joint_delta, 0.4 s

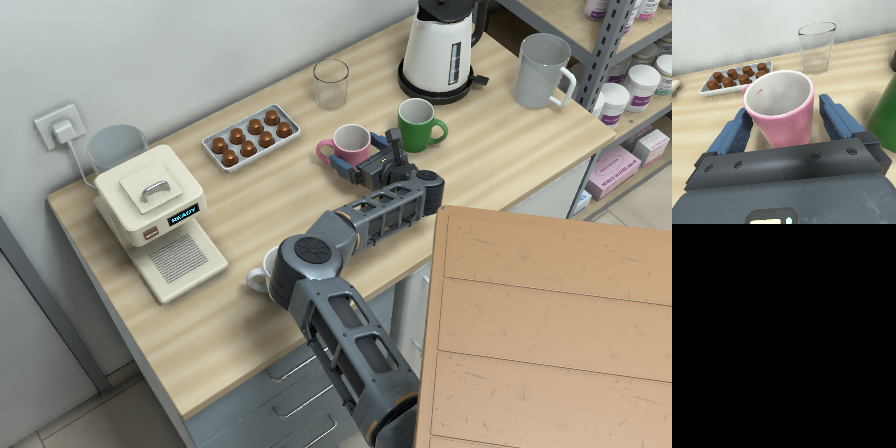R joints 46 86 111 80 -14 -77 71, 544 -750 62, 69 -66 -31, -69 -72 0, 94. Torso joints 325. Camera 415 251 1196, 10 -58 -81, -99 -16 -1

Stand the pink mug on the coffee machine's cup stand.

R507489502464505527503500
